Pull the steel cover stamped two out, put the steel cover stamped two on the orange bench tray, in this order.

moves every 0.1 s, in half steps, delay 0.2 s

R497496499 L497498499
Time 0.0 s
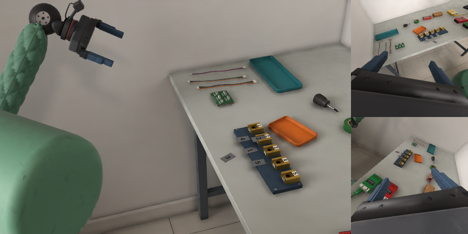C534 R607622386456543579567457561110e608614220 L450623527588548498480532407110e340685465

hold
R497490499
R496484498e507490508 L496498498e502498496
R496478498e507480508 Le499494491
R496474498e507474508 Le497490490
R497470499e508474509 L497502499e497490490
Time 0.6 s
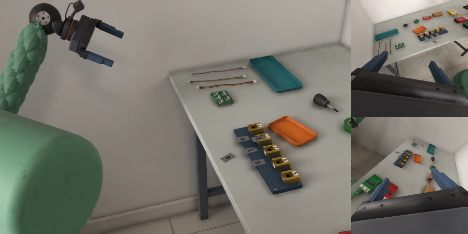C534 R607620387456543579567457561110e608612220 L450623527587548498480532407110e340684464

R499464498e508470509 Le498488489
R499460498e508466509 Le497484488
R497458499e508464509 Le496482486
R497454499e509462511 Le495482484
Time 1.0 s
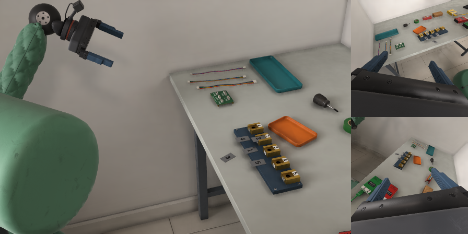C534 R607614386456543579567457561110e608605219 L450623527588548498480532407110e338682461

R497454499e508462509 Le498482485
R497452499e508460509 Le498480485
R496452498e508458509 Le498480485
R496452498e508458509 Le498478485
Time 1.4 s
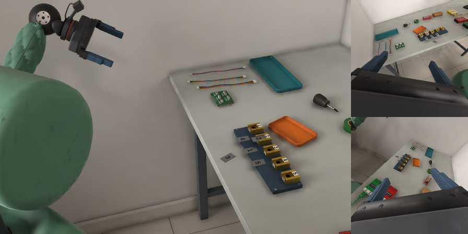C534 R607606386456543579567457561110e608599220 L450623527588548498480532407110e336679459

R496454498e508458509 Le498478485
R497458499e508460509 L497496499e498478485
R497462499e508466509 Le500480488
R497466499e508470509 Le501484490
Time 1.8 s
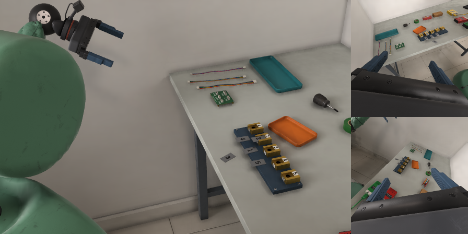C534 R607596386456543579567457561110e608587219 L450623527587548498480532407110e334673454

R497470499e508476509 Le502488492
R497474499e508482509 Le501488495
R496480498e508488509
R496486498e508494509 L496496498
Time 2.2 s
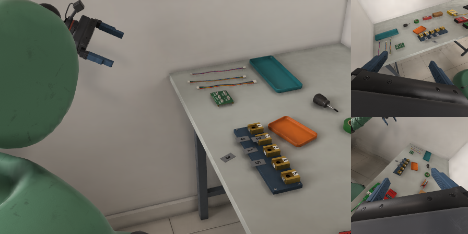C534 R607590387456543579567457561110e608581220 L450623527588548498480532407110e334670452

hold
L497496499
hold
hold
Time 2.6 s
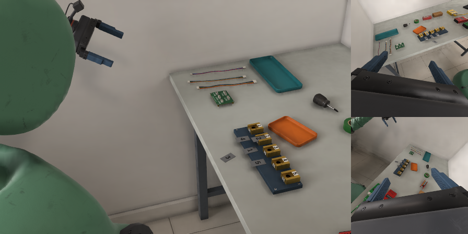C534 R607588386456543579567457561110e608580219 L450623527587548498480532407110e333669451

L498498497501500497460
L510504489503496494460
L526514478506494487460
L548526463509490481500
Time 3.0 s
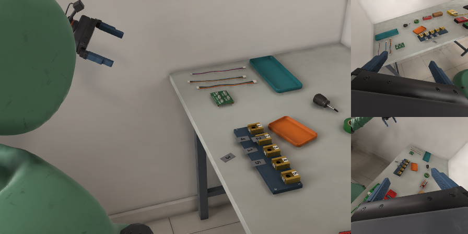C534 R607588386456543579567457561110e608580219 L450623527588548498481532407110e333669451

L567536452513486474460
L579540444513482474470
L579538444512482477500
L581538445508484482500e553578448
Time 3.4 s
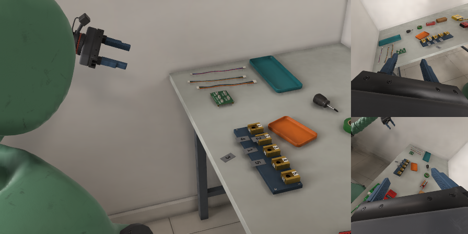C534 R607588386456543579567457561110e608580219 L462629519594534509494541409041e338685440

L581538448505484485500e560572453
L582538447501484490500e566564459
L582536450499486494500
L583536451495486496500
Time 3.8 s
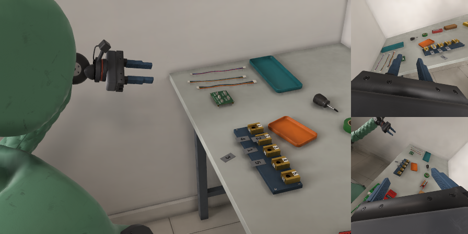C534 R607588386456543579567457561110e608580220 L479638508595522522510546412040e349700430

L584536450492486498500
L589540450488488503500
L587540454482490506500
L588540456479490508500
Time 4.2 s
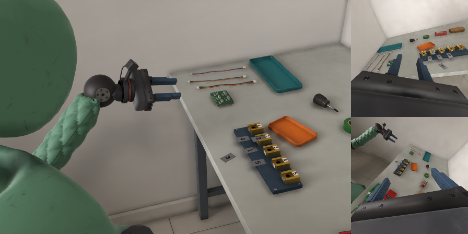C534 R607588386456543579567457561110e608580220 L498646498593521531520542411040e365710423

L587542458476492510500
L588544460470494513500e600510492
L582544466468496517500e597504496
L580544470465496516500e622510475
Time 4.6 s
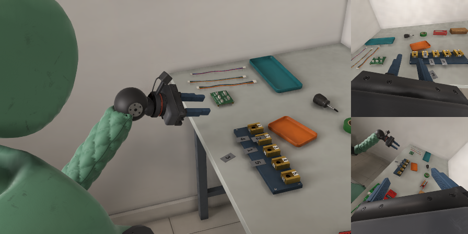C534 R607588386456543579567457561110e608580220 L517655489589532532523528407040e386715418

L573542474467498515500e642516449
L558536480470498513500e633512443
L543528486476500510500e610504450
L530522492487500505500e586504452
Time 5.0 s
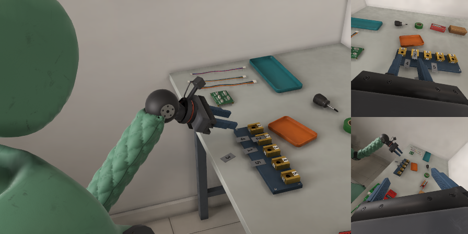C534 R607588386456543579567457561110e608580220 L533665483584548524523508403040e411718409

L523518496495500503500e571504451
R496496500 L512510497e543502470
hold
hold
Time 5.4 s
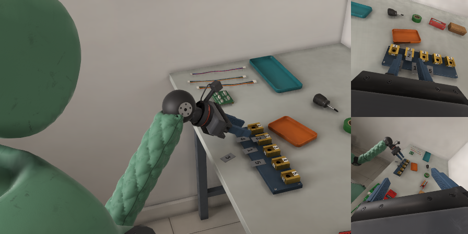C534 R607588386456543579567457561110e608580220 L539670482583553520523500403040e423719402

hold
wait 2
L496494498
L495494499
L495494499
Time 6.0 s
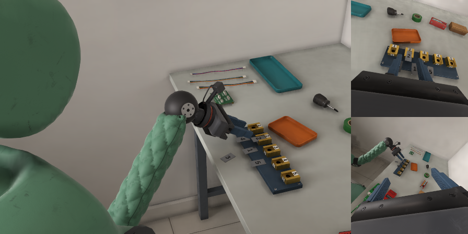C534 R607588386456543579567457561110e608580220 L540670482582553520523500403040e425719400

hold
hold
hold
L507508500
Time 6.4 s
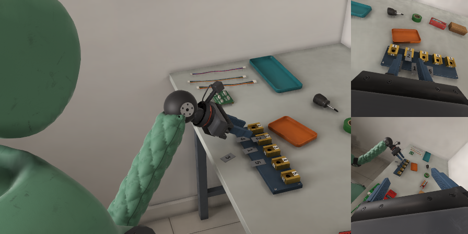C534 R607588387456543579567457561110e608580220 L540670481582553520523500403040e425719400

L515520503
L523528503
L521526504
L519524505
L514518504
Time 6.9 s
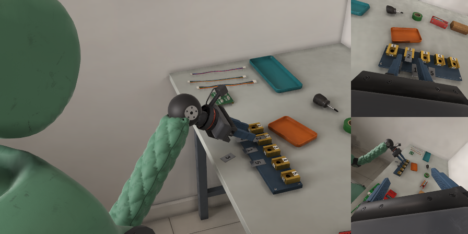C534 R607588387456543579567457561110e608580220 L544674482582553520523500403040e426719399

L511510503
L505506501
L502500499
L499498498
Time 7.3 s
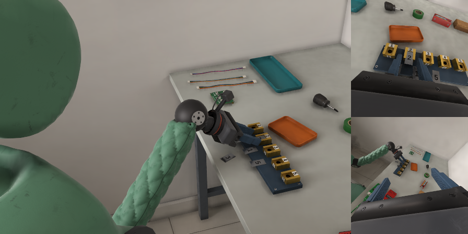C534 R607588387456543579567457561110e608580220 L547679483582553520523500403040e427719398

hold
hold
L497496499500500500460
hold
hold
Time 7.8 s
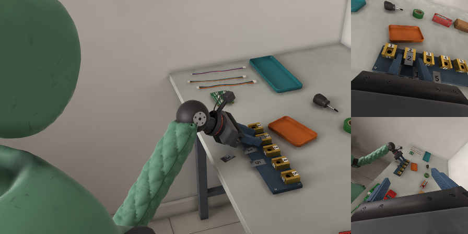C534 R607588386456543579567457561110e608580220 L547679483582553520523500403040e428719398

hold
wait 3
L492496498
L486496496
L478496494
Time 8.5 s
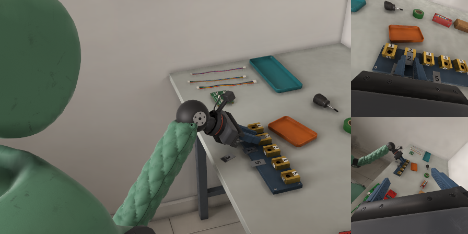C534 R607588387456543579567457561110e608580220 L547679483582553520523500403021e427719398

L473496493
L468496493
L468496493e480506498
L473496493e481506499
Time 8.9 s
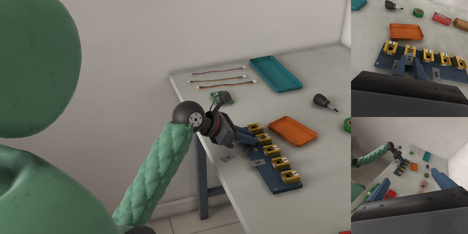C534 R607588387456543579567457561110e608580220 L543679482582553520523500403021e424720397

L478494494
L484486496
L489476497
L495470499
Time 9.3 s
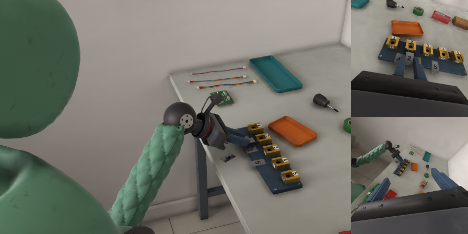C534 R607588386456543579567457561110e608580220 L538678481582553520523500403021e421721396

L500474500
L500484500
hold
hold
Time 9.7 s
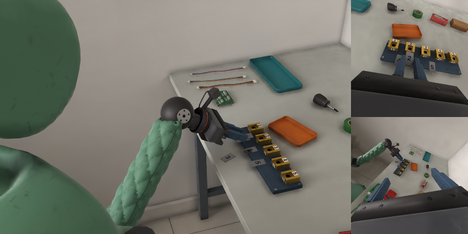C534 R607588387456543579567457561110e608580220 L537674481582553520523500403021e423720398

hold
L506488503
L520478507499502503500
L539472514499502505500
L556474520499502505500
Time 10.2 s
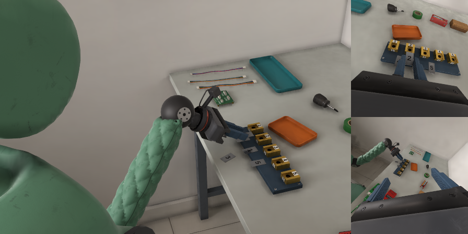C534 R607588386456543579567457561110e608580220 L539672481582553520523500403021e425719400

L572480527500504507500e557456550
R496496498 L582488533498504508500e559450553
L585500534498504508500
L584512532498504508500
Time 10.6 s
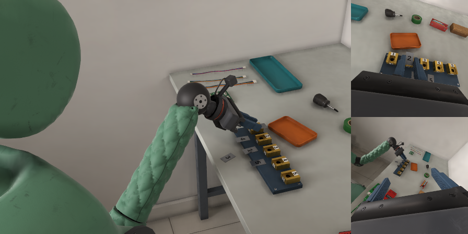C534 R607588387456543579567457561110e608580220 L552668486580558517521500402021e436711410

L573524529501502509500
L563532524500502507500
L548538518499502505500
L533538513500502504500
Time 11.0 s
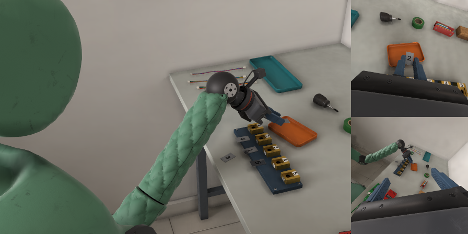C534 R607588386456543579567457561110e608580220 L567671492577563514518500402021e444704415

L521536508e509492507
L510528506500500500500
L502518503
L500508500
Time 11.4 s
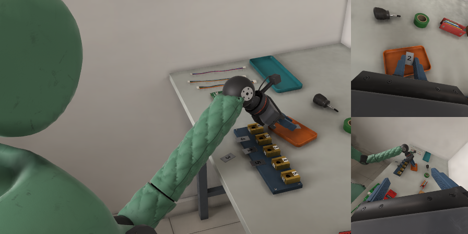C534 R607588386456543579567457561110e608580220 L576680495574566513517500401021e448701416

L499502498
hold
hold
hold
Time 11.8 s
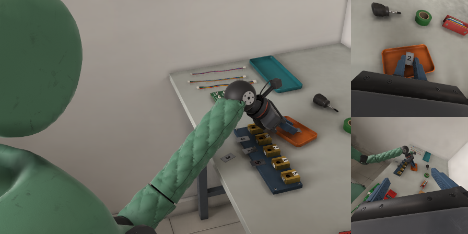C534 R607588386456543579567457561110e608580220 L577683496575565513517500401021e448701416

L497496499500500500514
hold
hold
hold
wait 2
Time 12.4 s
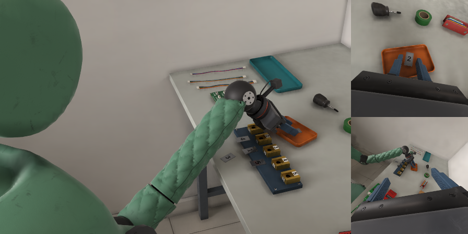C534 R607588386456543579567457561110e608580220 L576683496575565513517500401035e448701416

L495490499
L492476498501500497500
L484458496501500495500
L474444495502500492500
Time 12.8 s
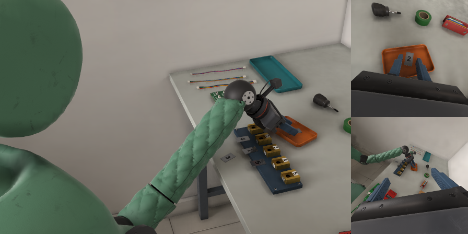C534 R607588386456543579567457561110e608580220 L576681496575565513517500401035e448701416

L459434494501500490500e489504504
L451428492500500488500e482506506
L448432491500500488500
L455446491501500490500
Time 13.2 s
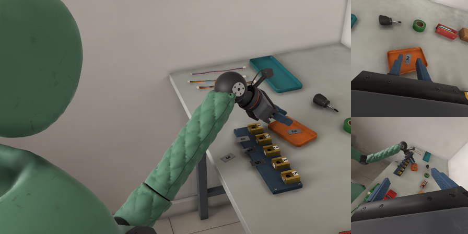C534 R607588386456543579567457561110e608580220 L570671495578561514517500401035e446702416

L472468496501500495500
L486484496
hold
hold
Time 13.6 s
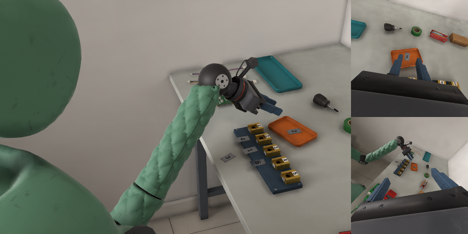C534 R607588386456543579567457561110e608580220 L563661494582556514517500401035e443704416

hold
L497496499
hold
hold
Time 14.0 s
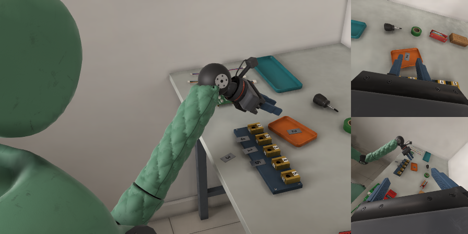C534 R607588386456543579567457561110e608580220 L563661494582556514517500401035e443704416

hold
hold
L497496499
hold
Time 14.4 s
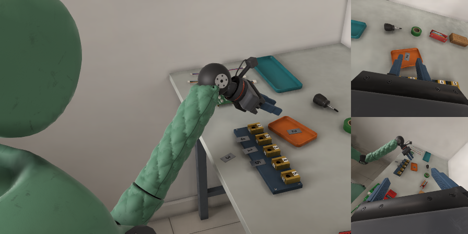C534 R607588386456543579567457561110e608580220 L563661494582556514517500401035e443704416

done
